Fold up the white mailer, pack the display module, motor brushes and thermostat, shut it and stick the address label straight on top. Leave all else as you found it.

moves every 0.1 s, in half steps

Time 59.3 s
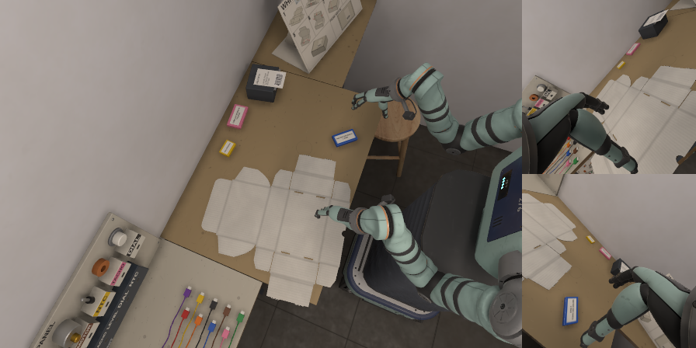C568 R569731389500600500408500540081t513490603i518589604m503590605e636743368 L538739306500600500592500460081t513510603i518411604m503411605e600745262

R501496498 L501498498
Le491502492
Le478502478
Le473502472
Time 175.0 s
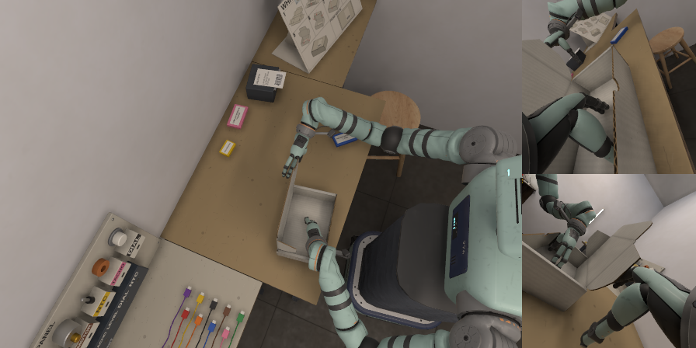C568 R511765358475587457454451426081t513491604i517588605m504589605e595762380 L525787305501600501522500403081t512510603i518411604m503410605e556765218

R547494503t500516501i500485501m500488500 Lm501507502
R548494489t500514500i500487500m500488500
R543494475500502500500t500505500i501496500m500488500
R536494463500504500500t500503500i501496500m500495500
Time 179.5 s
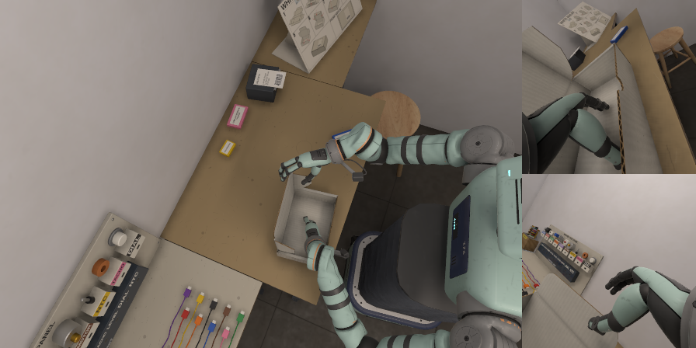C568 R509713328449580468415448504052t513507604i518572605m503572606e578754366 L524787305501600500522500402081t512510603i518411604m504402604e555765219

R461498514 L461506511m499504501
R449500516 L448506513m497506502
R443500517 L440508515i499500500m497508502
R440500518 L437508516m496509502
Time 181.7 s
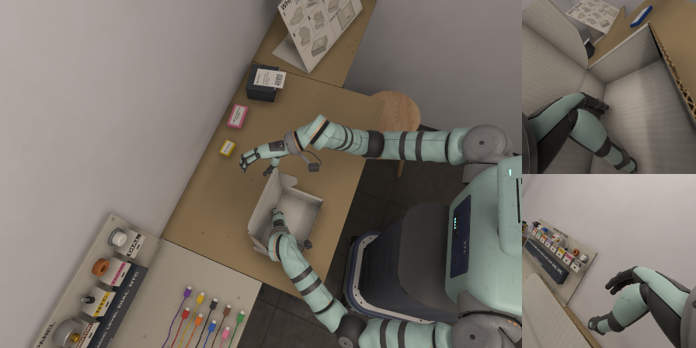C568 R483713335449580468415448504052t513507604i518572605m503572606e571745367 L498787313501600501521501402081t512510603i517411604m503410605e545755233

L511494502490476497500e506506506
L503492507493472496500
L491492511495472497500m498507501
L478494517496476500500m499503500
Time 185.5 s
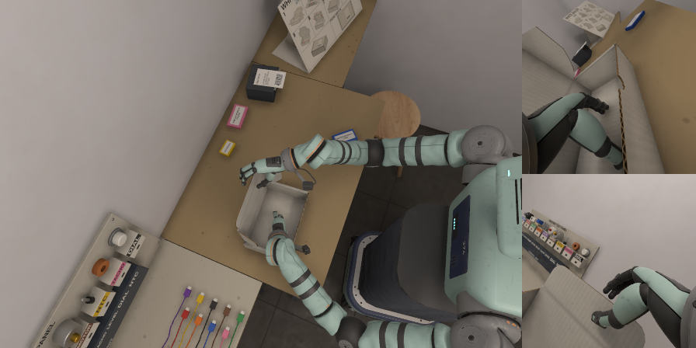C568 R479722329447580472415448511033t513516604i518561605m503561605e572749362 L498787310501600501515501401081t512510603i517411604m504410605e545755231

R496506500t500504500i500495500m500495500
R498502499t500504500i500495500m500495500 Lm501503502
Rt500504500i500495500m500495500
Rt500505500i500495500m500495500
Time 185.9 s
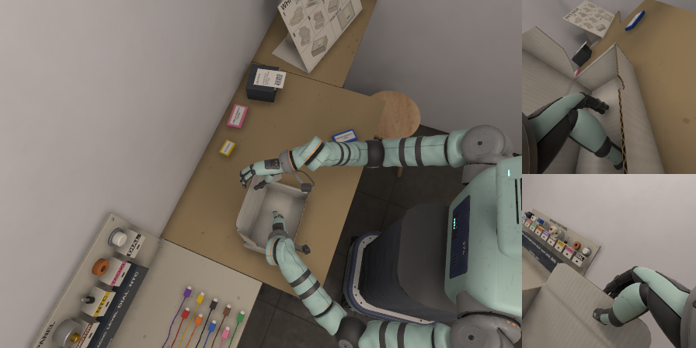C568 R478724328447580472415448510021t513521605i518555605m504555605e572749362 L498787310501600501515501401081t512510603i517411604m503410605e545755232

Rt500505500i500495500m500495500
R506500501501500503500t500505500i500495500m500495500
R522508495503500511500t500505500i500494500m500495500
R530516493502500520500t499505500i500494500m500495500
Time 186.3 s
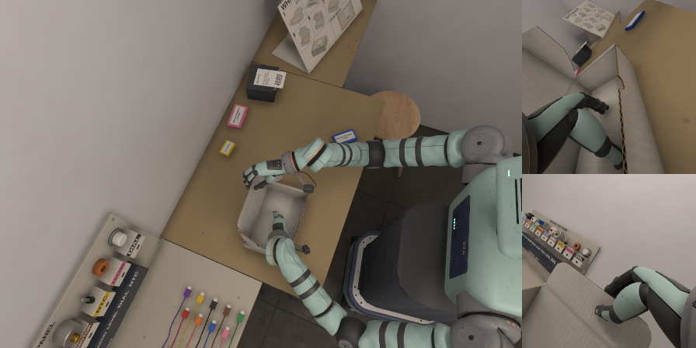C568 R480725328444578473417444510010t513526605i518549606m504549605e575752362 L498787310501600501515501401081t512510603i517411604m503410605e545755232

R516528496503500530500t499505500i500494500m500495500
R498536503504500533500t500501500i500499500m500495500 Lm501504502
R484542507504500533500t500507498i499493497m500498499
R475546511503500530500t500519493i498485493m500496497 Lm502504502
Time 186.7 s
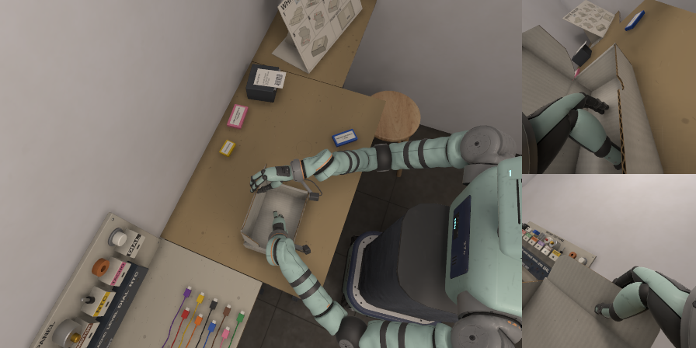C568 R482729327430566474430429509006t514527605i518549607m504544605e583761363 L498787310501600501515501401081t512510603i517411604m503410605e545755232

R471550513503500525500t501529486i498479489m500494495
R468550514505500522500i499482491m500494496
R469554512505500519500t499519490i499479489m501493496
R472558511502500515500t500517491i499478490 Lm503505502
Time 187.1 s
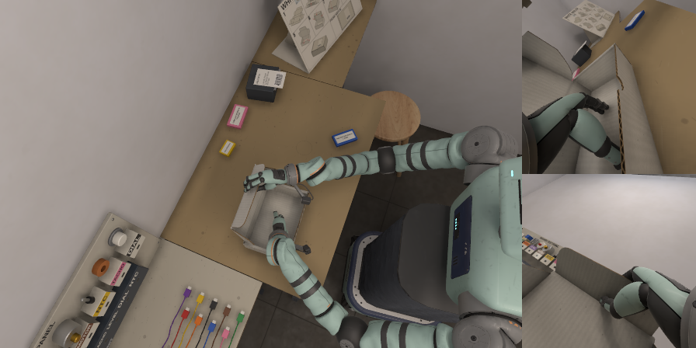C568 R476737330417550476447415506000t516541600i517551607m502548606e587765362 L498787310501600501516501401081t512510603i517411604m502409605e545755232

R481552508i499475489
Rt501511494
R490534501
Rt500508495i498469487 Lm504505502
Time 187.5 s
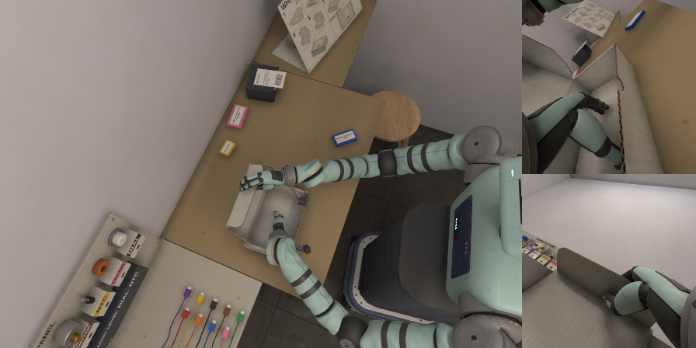C568 R474739331414546477452413506000t516547598i518557608m504555608e588766360 L498787310501600501516501401081t512510603i517411604m503410605e545755232

hold
R494528499t500506496i499475492m500486495
R499518497499498490500t500502499i499490498m500494498
R503506495498498487500t500499500i499500500m500501500 Lm504505502
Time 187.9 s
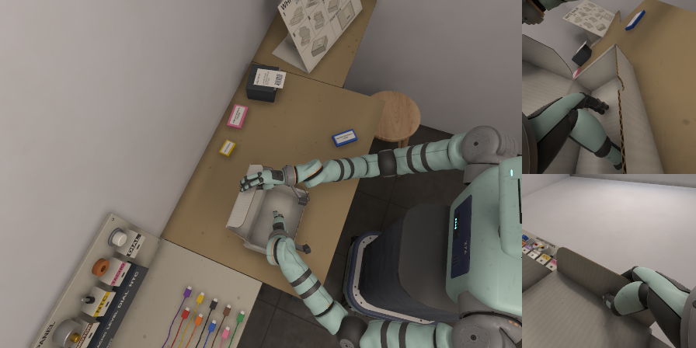C568 R475739331415547477450414507000t516547598i520558608m504557608e588766360 L498787310501600501516501401081t512510603i517411604m503410605e545755232

R507494492498498487500i498500500
R509482493498498487500t500498500i499500499m500501499
R510470495498498485500t500497500i499501499m500501499
R515460495496498479500t500493502i499505499m500504500
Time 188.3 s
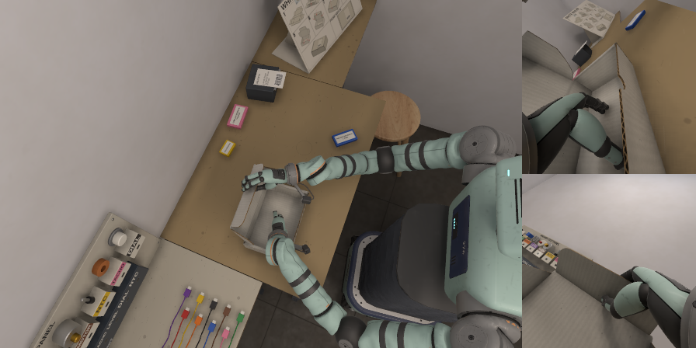C568 R477736330420555476442419507003t515542599i518559608m504558607e586764362 L498787310501600501516501401081t512510603i517411604m504411605e545755232

R524454498496500479500t498481504i499508498m500507499
R533450503498500485500t498471504i499510497m500510499
R540452510499500490500t498469503i500510498m500513498
R548456517502498497500t499474501i500512499m500515498 L505512499m502505503
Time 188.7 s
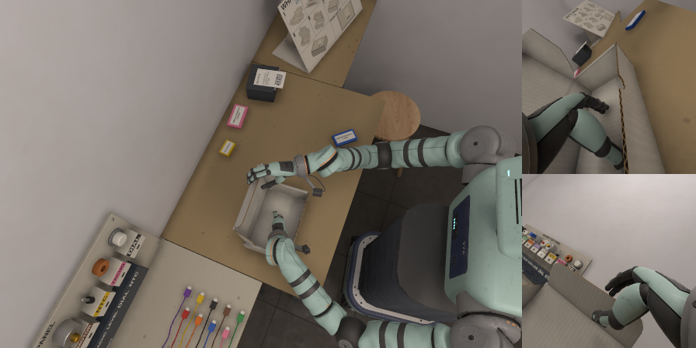C568 R485725330427564475433426508045t513513604i517570605m504570606e584761365 L498787310501600501516501401081t512510603i517411604m504410605e545755232

R551468524513482498500t499480501i500514500m500517499 L509492496
R550482530526464499500i500510500m500511499 L515464495m502505502
R549492539532456501500t500493500m500505500 L509424496m500503501
R549498546533454499500 L504398493m498498498
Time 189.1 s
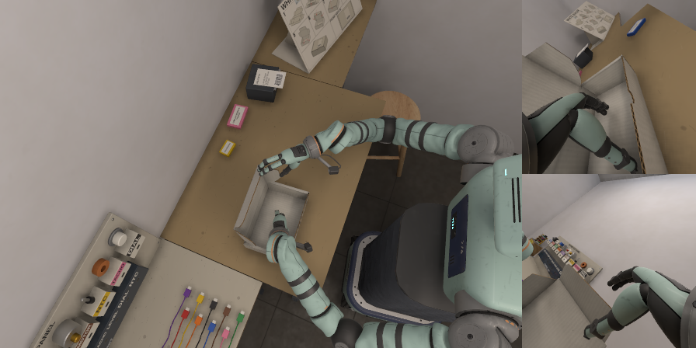C568 R495722338434569470435428477072t512497605i517582605m504583605e589753385 L499776309502600498515498401081t512510603i517411604m506414607e542752230

R548508559533452499500 L495408466504502500500m498496498
R543518575533454499500e558418593 L485432432512506500500
R538524584532456498500e547444558 L477456407518508501500m499498499e506502436
R537526585532454498500e531468533 L468476394521508501500e517512433
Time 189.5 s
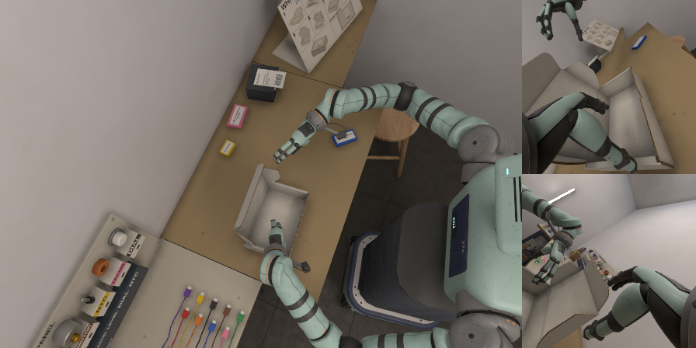C568 R505727354446578468449439439073t513497604i517582605m504582605e601737405 L496762294501600508511508401081t512510603i517411604m504411605e540748219

R548534580533454499500e527486521 L451492396521508496500e512504449
R561542574531456500500 L435500407522508495500e500492472
R572554567528460500500 L424504417520506494500e489478496
R579562559526462499500 L423506426519506492500e477466512
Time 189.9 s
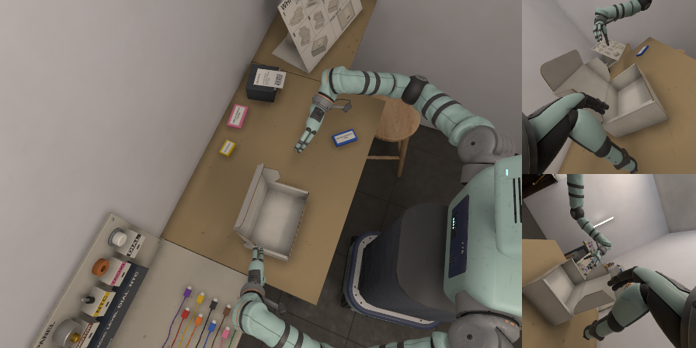C568 R519738369455584470473455415073t513497604i517582605m504582605e609736410 L481762275506597524506524403081t512510603i517411604m504411605e541746212

R582564554527464498500 L451504454512504496500e479472515
R583566552527464498500 L483500482
R585566553527464498500
R585566553527466498500
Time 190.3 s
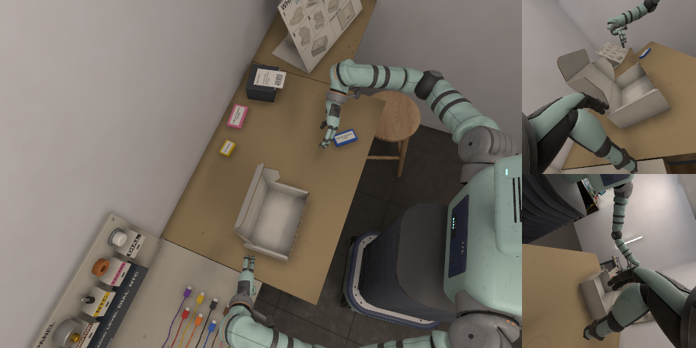C568 R537752381462590477498474403073t513497604i517582605m504582605e621735413 L476763271508596528505527404081t512510603i517411604m504411605e538743213

R583566552527466498500
R583566552527464498500 L503500499
R575564545524468498500
R565564539522474499500
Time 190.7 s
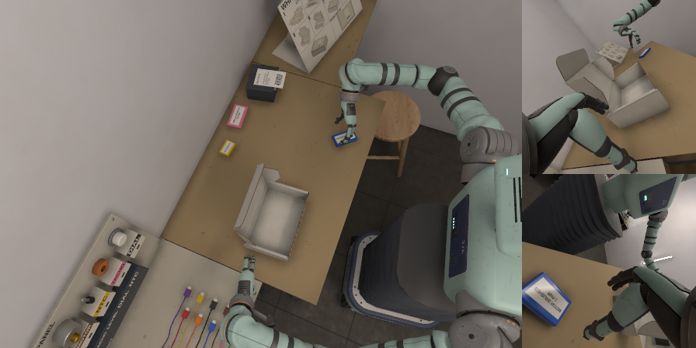C568 R554767392467593485522492403073t513497604i517582605m504582605e631734415 L477763271508596527505527404081t512510603i517411604m504411605e539743213

R553564532517478499500
R539558524513484498500
R523536512508492498500
hold
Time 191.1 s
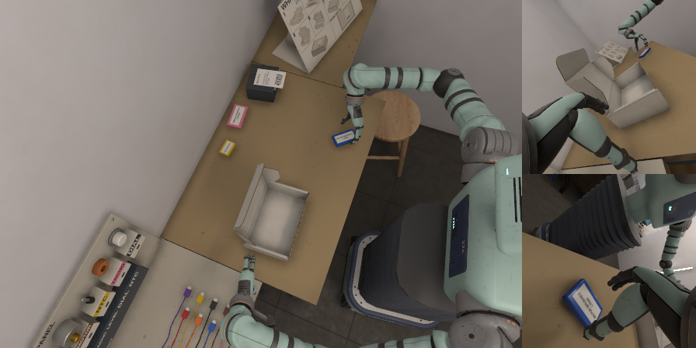C568 R561777397468594489532499405073t513497604i517582605m504582605e636736414 L477763271508596527505527404081t512510603i517411604m504411605e539743213

hold
R501498498500500500500
hold
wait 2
R502496497 L504496498
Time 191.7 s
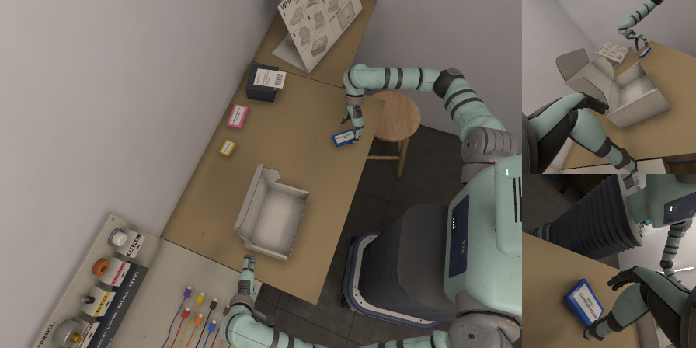C568 R561777397469594489532499405073t513497604i517582605m504582605e636736414 L477763271508596527505527404081t512510603i517411604m504411605e539743213

R505494496 L505496496
hold
hold
hold
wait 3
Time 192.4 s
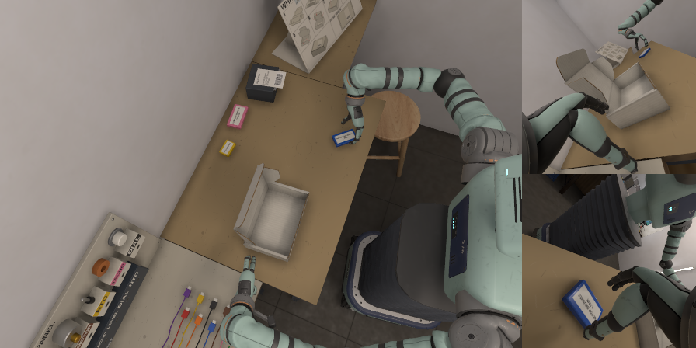C568 R561777396469594489532499405073t513497604i517582605m504582605e637736414 L477763271508596527505527404081t512510603i517411604m504411605e539743212

hold
hold
R496518500t500505500i500494500m500495500
R490538501501498503500
R493540500t500505500i500494500m500495500
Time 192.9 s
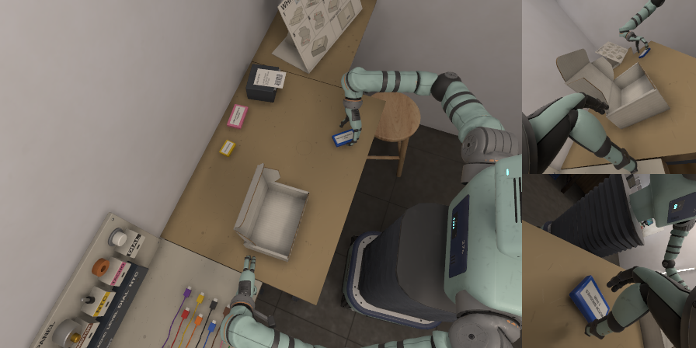C568 R560783397468594488533500406064t513501604i517577605m504578605e635739413 L477763271508596527505527404081t512510603i517411604m504411605e539743212

R498528499t500505500i500494500m500495500
R501516498t500505500i500494500m500495500
R502506497t500505500i500494500m500495500
R503500499t500505500i500494500m500495500
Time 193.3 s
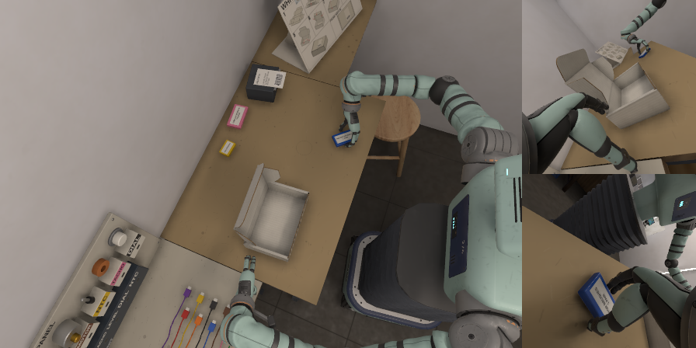C568 R560786397468594489533500406053t513506604i517570605m504573605e635742412 L477763271508596527505527404081t512510603i517411604m504411605e539743212

R503498499t500505500i500495500m500495500
Rt500505500i500495500m500495500
Rt500504500i500495500m500495500
Rt500499500i501500500m500495500
Rm500495500
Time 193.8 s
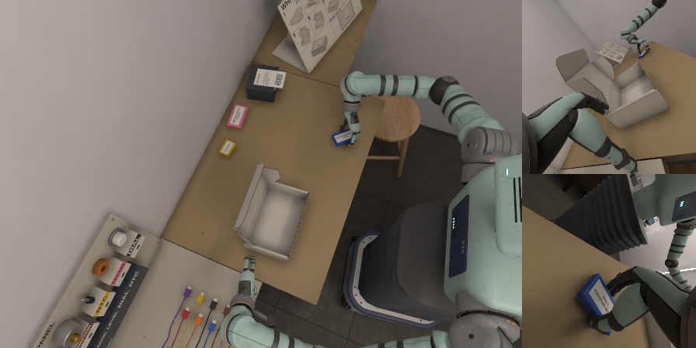C568 R560787397468594489533500406045t513509605i517566605m504567605e635742412 L477763271508596527505527404081t512510603i517411604m504411605e539743212

Rt500504500i500498500m499500500
Rt500510499i500495499m500500499
Rt501515499i499492499m500498499
Rm500496499
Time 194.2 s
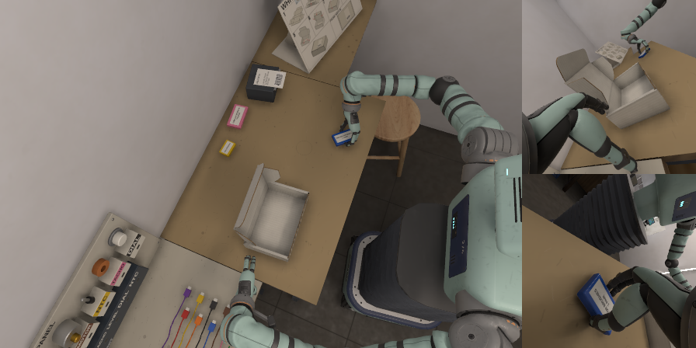C568 R560787397468594489533500406044t513510604i518566605m504567605e635742412 L477763271508596527505527404081t512510603i517411604m504411605e539743212

R499492497t501513499i500491499m500495499
R495466492500502500500
R490438485500504500500
R478416470500510500500
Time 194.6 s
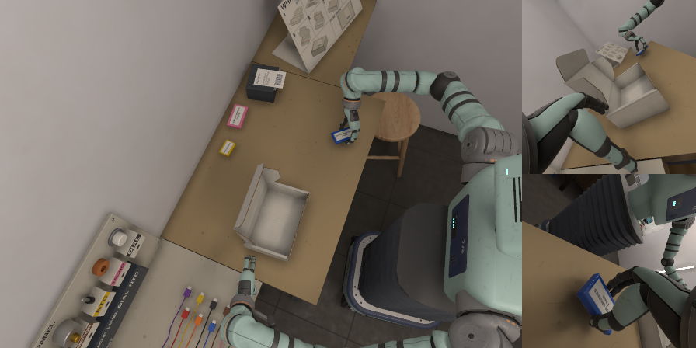C568 R558780395468594489531500405043t513510605i518566605m503566605e634738413 L477763271508596527505527404081t512510603i517411604m504411605e539743212

R462410454500518500500
R443434435500526500500
R427466419500532500500
R421480410499536502500
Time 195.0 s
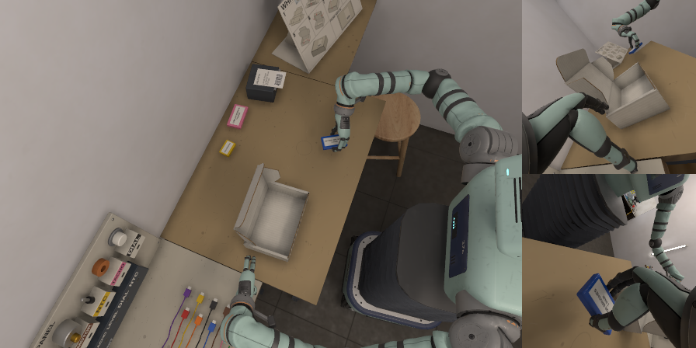C568 R544766380467594497510501401043t513510605i518566605m503566605e626735414 L477763271508596527505527404081t512510603i517411604m504411605e539743212

R419484409499538502500e429532474
R419486409499536502500
R420486408498536503500
R420486408499536502500
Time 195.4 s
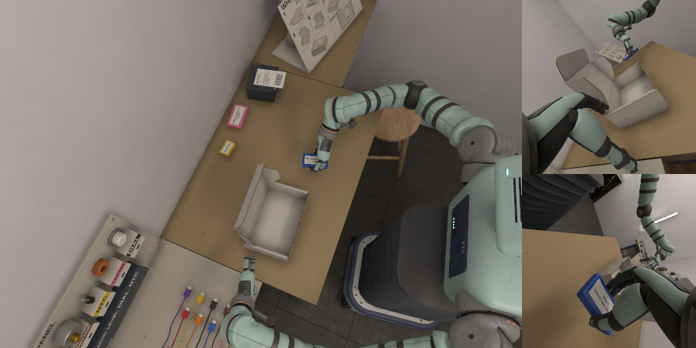C568 R527764361467594506482500402043t513510605i518566605m503566605e610740408 L477763271508596527505527404081t512510603i517411604m504411605e539743212

R423486407499534502500
R432490400501524503500e413516443
R440494394501514503500
R447498391
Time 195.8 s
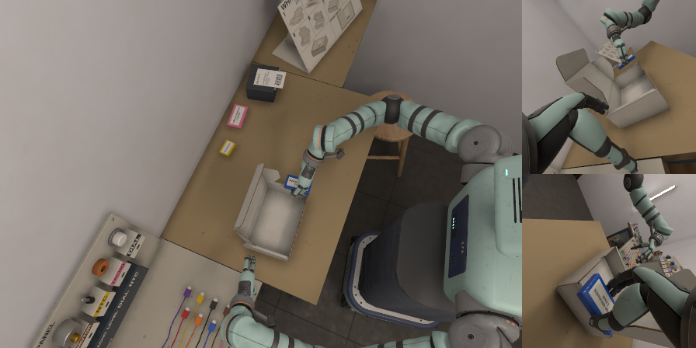C568 R512762339468594512467501406043t513510605i518566605m503566605e591742397 L477763270508596527505527404081t512510603i517411604m504411605e539743212

R451502391499502502500
R458506403
R462508416
R463510426
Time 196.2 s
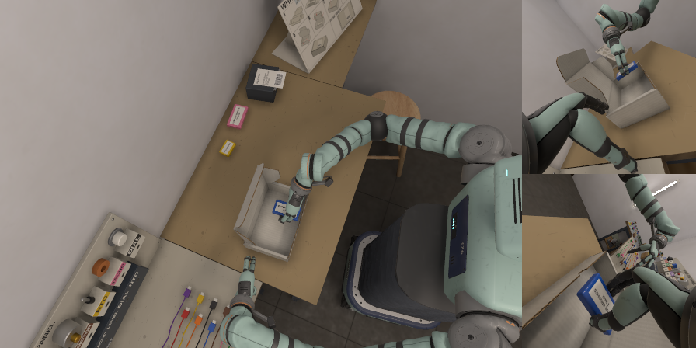C568 R503764321469594511467500406043t513510605i518566605m503566605e578742382 L477763270508596527505527404081t512510603i517411604m504411605e539743212

R463512433e463508433
R465514437
R468514441
R479508464
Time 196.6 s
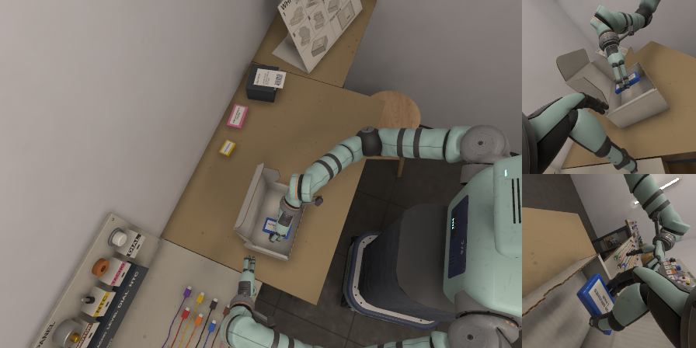C568 R495767306469594511467500406043t513510605i518566605m503566605e570742369 L477763270508596527505527404081t512510603i517411604m504411605e539743212

R496502488
hold
hold
hold
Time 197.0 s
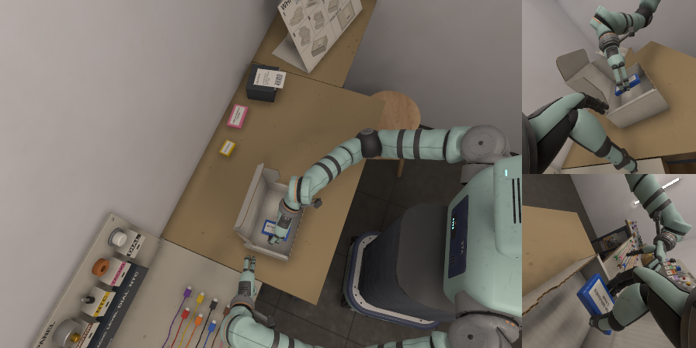C568 R494768305468594511467500406043t513510605i518566605m503566605e570742367 L477763270508596527505527404081t512510603i517411604m504411605e539743212

hold
R502498501t500513498i499491499
R502498504
hold
hold
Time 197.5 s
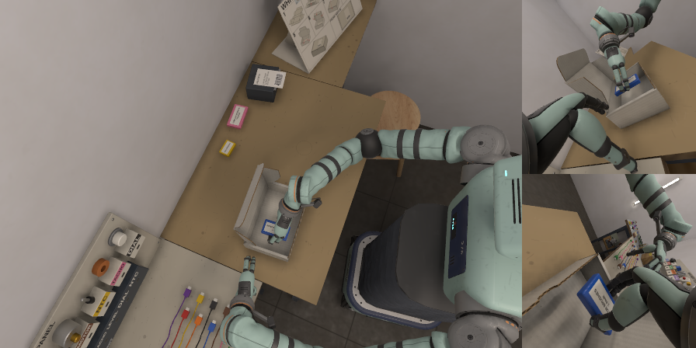C568 R494768306468594511467500406043t512510604i518566605m503566605e570742367 L477763270508596528505527404081t512510603i517411604m504411605e539743212

hold
R504522500
R504548500
R502556501
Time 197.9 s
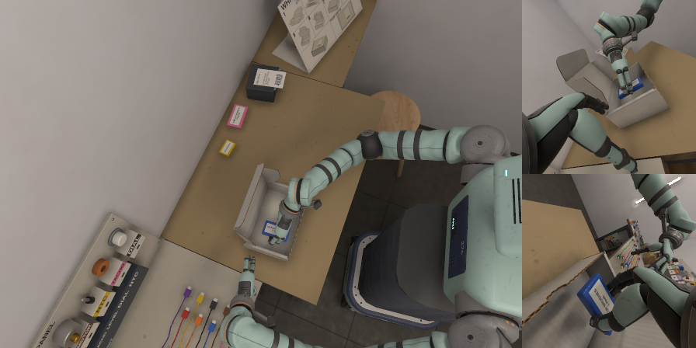C568 R494773306468594511467500406043t512510604i518566605m503566605e571745367 L477763270508596527505527404081t512510603i517411604m504411605e539743212

R502554501
R502542501
R503530502
R504520500
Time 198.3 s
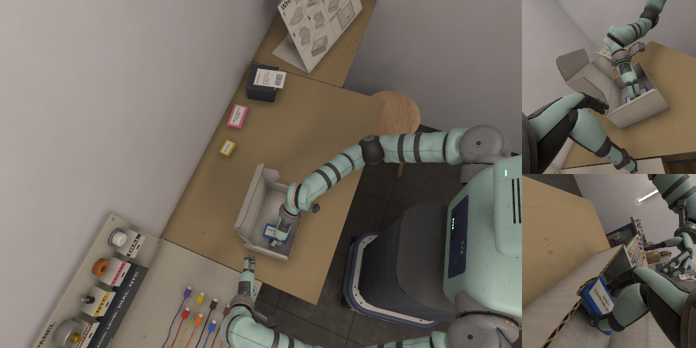C568 R494783306468594511467500406043t512510604i518566605m503566605e573749365 L477763270508596527505527404081t512510603i517411604m504411605e539743212

R504512500
R502504501
hold
hold
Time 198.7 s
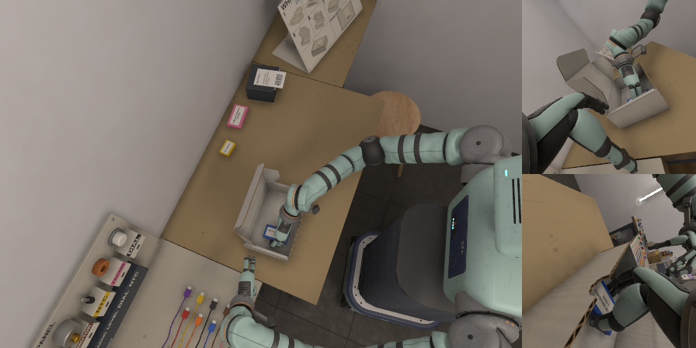C568 R494786306468594511467500406043t512510604i518566605m503566605e574750364 L477763270508596527505527404081t512510603i517411604m504411605e539743212

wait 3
R504496500
hold
R503496502
hold
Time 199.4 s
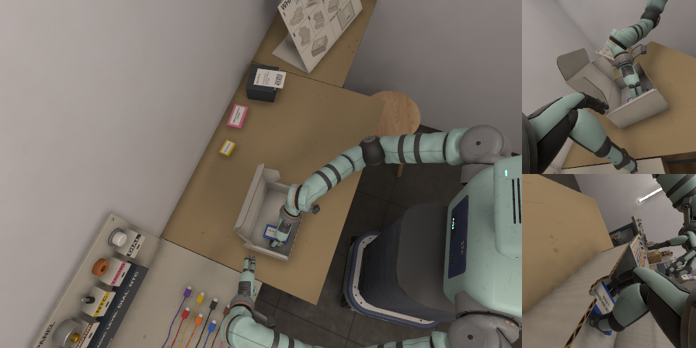C568 R494786306468594511467500406043t512510604i518566605m503566605e574750365 L477763270508596528505527404081t512510603i517411604m504411605e539743212

hold
Rt500510499i500493499m500497500
Rt500503500i500498500m500499500
Rt500499500i500501500m500501500
Rt500499500i500501500m500501500
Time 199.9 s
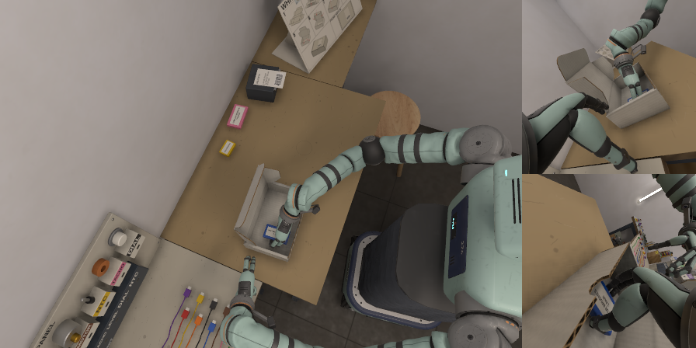C568 R494786306468594511467500406046t512509604i518567605m503567605e574750365 L477763270508596527505527404081t512510603i517411604m504411605e539743212

Rt500498500i500502500m500502500
Rt500498500i500502500m500503500
Rt500495500i500507500m500506500
Rt500490500i500511500m500511500
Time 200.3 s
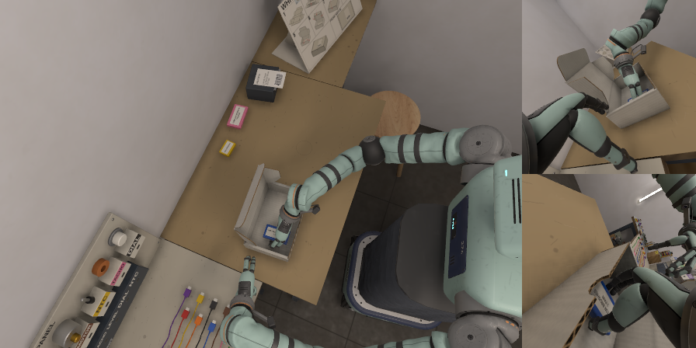C568 R494786306468594511467500406053t512506604i518571605m503572605e574750365 L477763270508596527505527404081t512510603i517411604m504411605e539743212

Rt500489500i500513500m500512500
Rm500509500
hold
hold
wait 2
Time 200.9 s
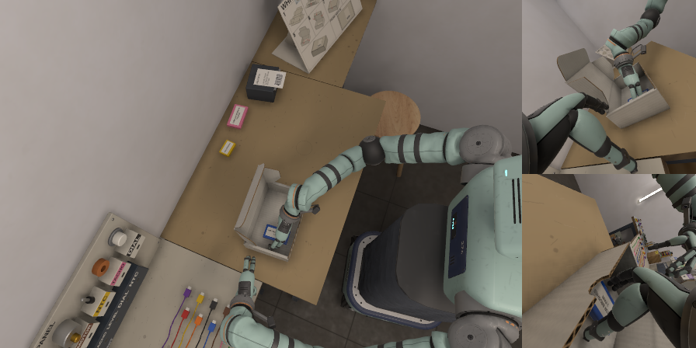C568 R494786306468594511467500406074t512496604i518582605m503582605e574750365 L477763270508596527505527404081t512510603i517411604m504411605e539743212

R502492501
R502480501
R506462501 L504494500
R514430504 L508486502499502502500
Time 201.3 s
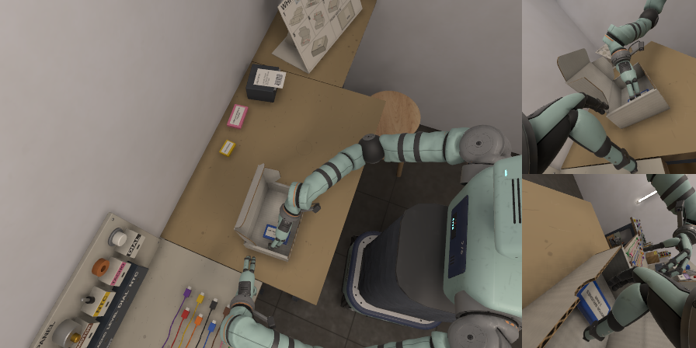C568 R495782306468594511467500406074t512496604i518582605m503582605e573749366 L477763270508596528505527404081t512510603i517411604m504411605e539743212

R524404514 L511478502497504501500
R538418549 L512474503497504501500
R548444583 L514474504497504501500
R551466601 L514474504497506501500
